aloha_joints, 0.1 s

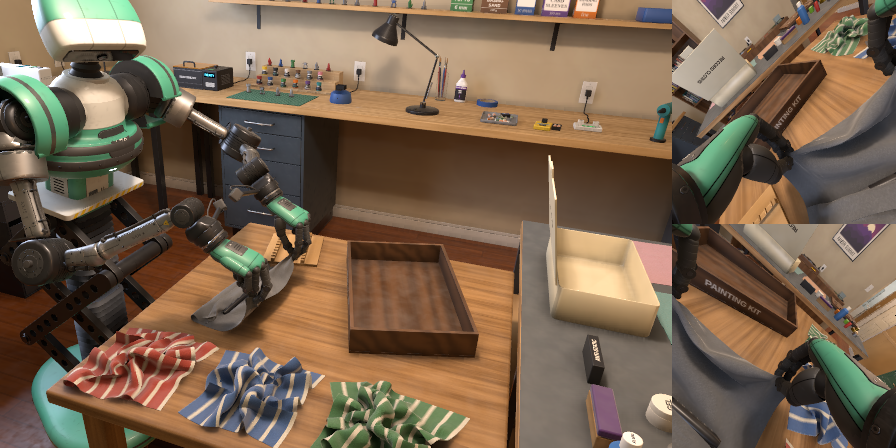R joints 29 19 -15 104 15 -74 14, 591 -181 825, 13 2 -99, 99 11 13, 0, tips 17 44 122, 23 56 125, 6 54 123, -10 43 56, -22 42 51. L joints 63 28 -67 97 22 -71 59, 590 30 826, 13 -2 -99, -99 11 -13, 0, tips 15 -40 123, 23 -52 125, 7 -52 124, -10 -43 56, -22 -42 51. Torso joints 217. Base. Camera 1040 -1003 1425, -29 86 -42, 94 34 4
[1.096, 0.486, -1.171, 1.690, 0.388, -1.240, 1.024, 0.00, 0.015, -0.040, 0.123, 0.023, -0.052, 0.125, 0.007, -0.052, 0.124, -0.010, -0.043, 0.056, -0.022, -0.042, 0.051, 0.500, 0.325, -0.263, 1.818, 0.255, -1.288, 0.236, 0.00, 0.017, 0.044, 0.122, 0.023, 0.056, 0.125, 0.006, 0.054, 0.123, -0.010, 0.043, 0.056, -0.022, 0.042, 0.051, 0.217, 0.000, 0.000, 0.000]

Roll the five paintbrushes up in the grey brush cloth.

[1.078, 0.513, -1.172, 1.766, 0.362, -1.275, 1.051, 0.00, 0.017, -0.057, 0.116, 0.022, -0.043, 0.122, 0.005, -0.044, 0.121, -0.011, -0.043, 0.056, -0.021, -0.042, 0.052, 0.454, 0.339, -0.252, 1.891, 0.252, -1.300, 0.250, 0.00, 0.018, 0.058, 0.116, 0.022, 0.047, 0.121, 0.006, 0.047, 0.120, -0.011, 0.043, 0.056, -0.021, 0.042, 0.051, 0.216, 0.000, 0.000, 0.000]
